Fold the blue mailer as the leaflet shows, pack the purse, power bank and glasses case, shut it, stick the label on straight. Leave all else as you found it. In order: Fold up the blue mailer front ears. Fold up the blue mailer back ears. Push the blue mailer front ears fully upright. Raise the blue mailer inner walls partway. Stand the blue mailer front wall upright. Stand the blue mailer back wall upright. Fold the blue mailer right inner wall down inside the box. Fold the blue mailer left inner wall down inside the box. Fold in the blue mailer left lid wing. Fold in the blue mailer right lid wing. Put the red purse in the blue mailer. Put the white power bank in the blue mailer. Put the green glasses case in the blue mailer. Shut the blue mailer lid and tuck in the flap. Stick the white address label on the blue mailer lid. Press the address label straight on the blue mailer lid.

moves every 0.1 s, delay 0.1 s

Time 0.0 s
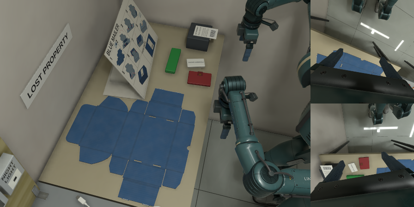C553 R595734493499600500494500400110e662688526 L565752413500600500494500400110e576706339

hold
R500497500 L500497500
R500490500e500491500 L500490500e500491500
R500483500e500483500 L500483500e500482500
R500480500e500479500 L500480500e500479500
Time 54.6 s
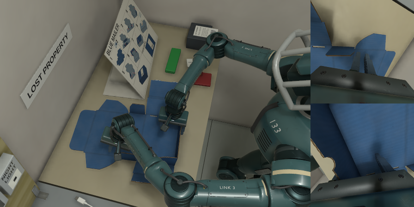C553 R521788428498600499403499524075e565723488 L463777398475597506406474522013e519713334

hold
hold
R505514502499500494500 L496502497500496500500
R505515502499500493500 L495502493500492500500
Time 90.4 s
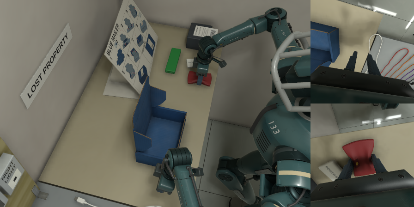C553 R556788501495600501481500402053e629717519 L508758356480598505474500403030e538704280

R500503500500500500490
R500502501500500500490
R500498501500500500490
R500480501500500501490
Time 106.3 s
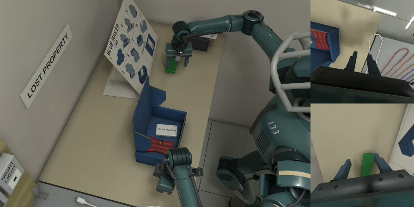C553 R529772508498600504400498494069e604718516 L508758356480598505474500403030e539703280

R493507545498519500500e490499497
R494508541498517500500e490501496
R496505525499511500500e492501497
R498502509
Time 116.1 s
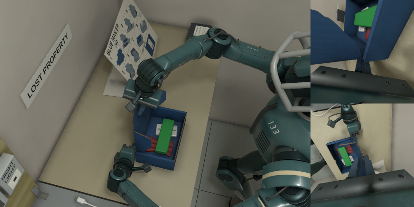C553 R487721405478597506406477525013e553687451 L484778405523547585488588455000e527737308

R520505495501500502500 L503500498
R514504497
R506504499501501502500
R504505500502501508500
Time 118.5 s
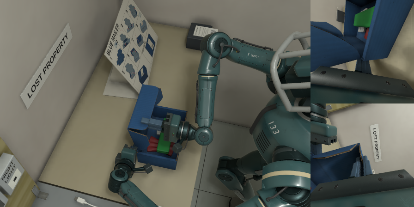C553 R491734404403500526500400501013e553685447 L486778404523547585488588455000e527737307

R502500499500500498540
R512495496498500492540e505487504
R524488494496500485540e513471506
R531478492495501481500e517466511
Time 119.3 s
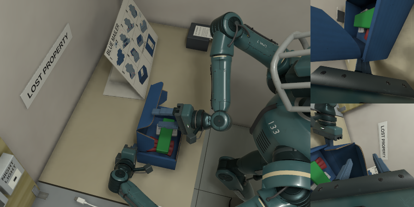C553 R504724401408529525471404507062e562670454 L486778404523547585488588455000e527737307

R468481508495500482500
R474494507497500488500
hold
hold
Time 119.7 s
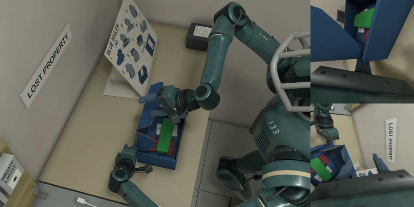C553 R495711403420556522446417515062e565669461 L486778404523547585488588455000e527737307

hold
R495509501499499497500
R490517502498499492500
R488522503498499490500
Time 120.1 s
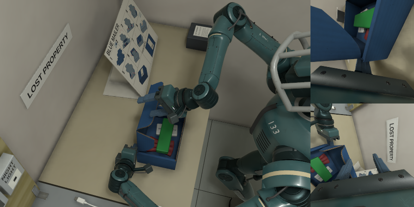C553 R494712403421557521445418515062e564670461 L486778404523547585488588455000e527737307

R491521502497499490500
R502520499496499487500
R513521497496499483500
R516523496495500481500
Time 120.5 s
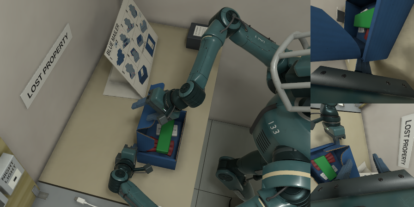C553 R491720404429568518434427517062e561675462 L486778404523547585488588455000e527737307

R514525497495500480500
R510525497495500480500
R506524498496500480494
R504521499496500480500
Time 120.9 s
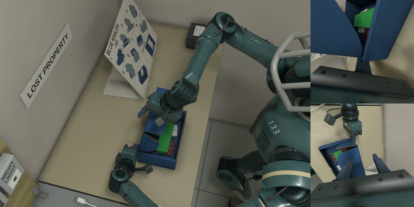C553 R497731403454588511414453521062e558681463 L486778404523547585488588455000e527737307

R505520499495500481482
R509522498495501481500
R513525497496501481500
R516526496497500486500
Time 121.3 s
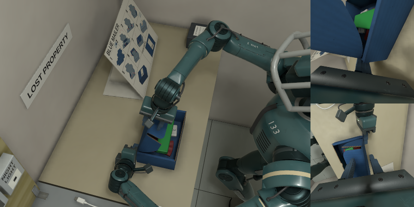C553 R500738402481598504405481524042e555688460 L486778404523547585488588455000e527737307

R517527496498500492500
R517526497501500501500
R515524498503500508500
R514524498504500514500
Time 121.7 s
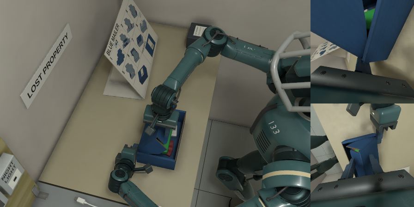C553 R507748400493600501403493524043e553693461 L486777404523547585488588455000e527737307

R512523498504500515500
R507516499503500510500
R502507500501501504500
hold
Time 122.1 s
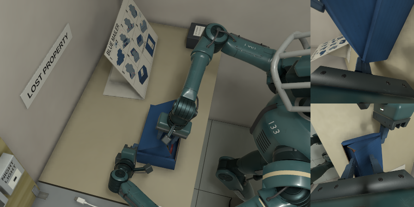C553 R513756398475597506406475523043e554693464 L486777404523547585488588455000e527737307

hold
R500508503502500507500
R503515503504500513500e502493500
R505518502504500515500e501494498
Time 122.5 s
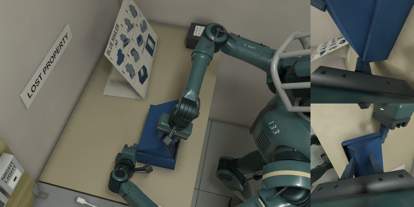C553 R513757399472596507407471523043e555692464 L486777404523547585488588455000e527737307

R505516500502500511537
R507514499500500500500
R509511498498500490500
R510510498497500486500
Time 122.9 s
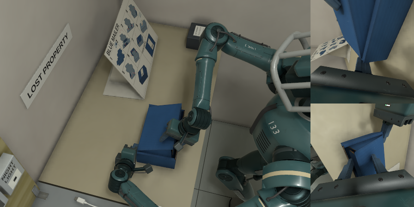C553 R516763399460591509411459522058e554692464 L486777404523547585488588455000e527737307

R511512497496500486500
R510513498497501487500
R508512498497501488500
R506511498498500490500
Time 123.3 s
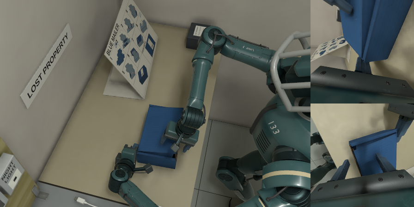C553 R520768398478597505405478524080e554697465 L486778404523547585488588455000e527737307

R503510500498500492500
R501508500
R500502501 L499499498
R502487505501500501500 L493493488499500502500
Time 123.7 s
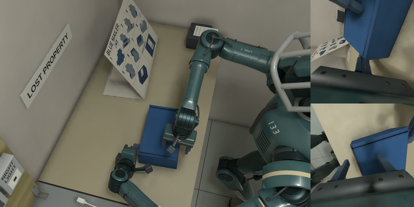C553 R522771397489599502404489524080e553700465 L486778404523547585488588455000e527737307

R504471511501500503500 L487486477497501505500e499485489
R510472525502500509500 L490485477495505509500
R517485540503500513500 L497488483494508513500
R518493549503500514500 L500491487493510514500
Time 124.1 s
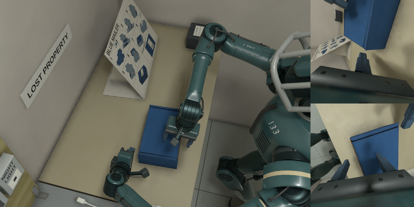C553 R524763402483598504404482524080e556694471 L482773397522552583481586452000e527733304

R515495550503500512460 L501491487492510514500
R511497551502500508500 L501491487492511514500
R508498553502500504500e537498543 L501490487492511514500
R507499553501500503500e541501541 L500490487493510514500
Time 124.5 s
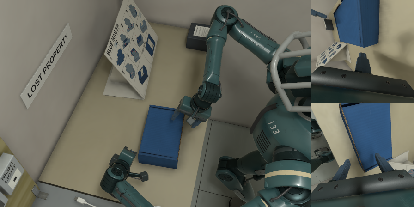C553 R530760424466594508409465523070e569691490 L482769391521564573456574448000e526727301

R507499553 L500490486493510514500
R508499552501501502500 L501491487492511514500
R508499552501501502500 L502492490492512513530
R510499552501500502500 L504493494492512512500
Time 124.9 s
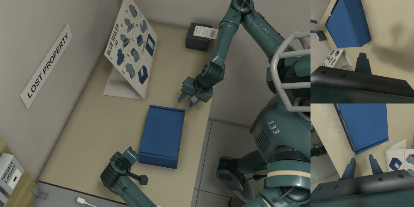C553 R533760446462592509411461523040e588693507 L482765385517576563435557450000e527721299

R511499552501500503500 L506495497492513510500
R513499552 L509496500492514509500e496486506
R514499552500500502500 L511498502491515508500e496488508
R514499551500500503500 L512498504491515508500e495489510
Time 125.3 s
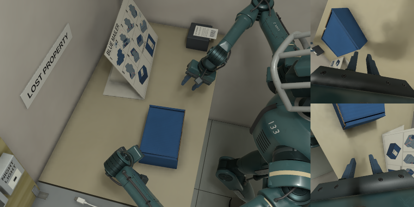C553 R538759469459590510412457522040e612700517 L484762384516585550418540459030e526716300

R515499551501501503500 L512498505491515507500
R516499549501501502500 L512498505491515507500
R518498549501500502500 L512498504491515507500
R522499548501500503500 L512498504491515507500
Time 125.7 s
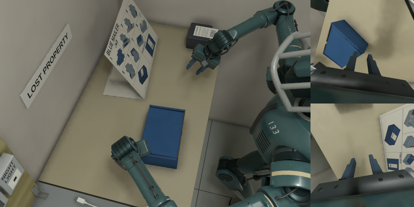C553 R545759491455589511414454523040e636710519 L489761385516592535407526474030e524712304

R524499547501500503500 L512498505491516507500
R525500546501500502500e540522485 L511498505491516508500
R525499546501500502500e534522484 L511498504491515508500
R525499547501500503500e529518484 L511498504491515507500
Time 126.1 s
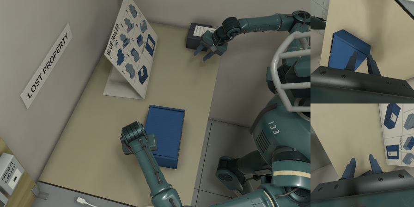C553 R555758511452587512416450522040e655719514 L494760387512597519401513494030e522708310

R526499547501501503500e524514485 L511498505491515507500
R526500546501501502500e518513487 L510497505491515507500
R526499547501500502500e514511489 L509497504492514507500
R526499547501500503500e511508491 L506498503495509504500
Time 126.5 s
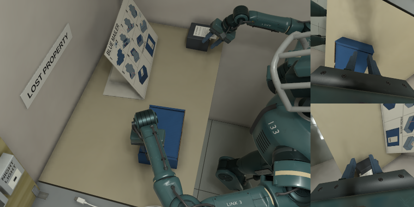C553 R566758531449585514418447522040e666726507 L499759389504600505401503515030e521704315

R526499547501500503500e508507493
R525499546501500502500e504505496
R524499543501500502500e500503499
R515499527
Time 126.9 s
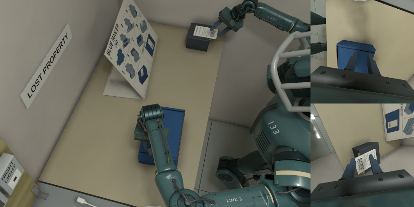C553 R578757551445582514420443521040e669729504 L500759390500600500403500523030e521703318

R506500510
hold
R499500500
R499502501
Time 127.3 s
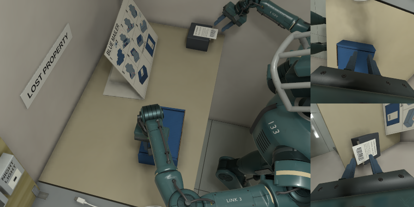C553 R582757558444582514421443521040e669729504 L500759390500600500403500523030e521703317

R500512503500501500500
R501524505
R498530504
R493528503e496503502
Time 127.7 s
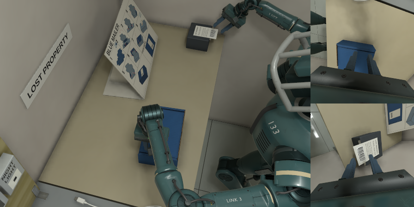C553 R582762559445582515421443522040e669729504 L500759390500600500403500523030e521703317

R487517504
R483506505500500500473
R487497503
R495492501
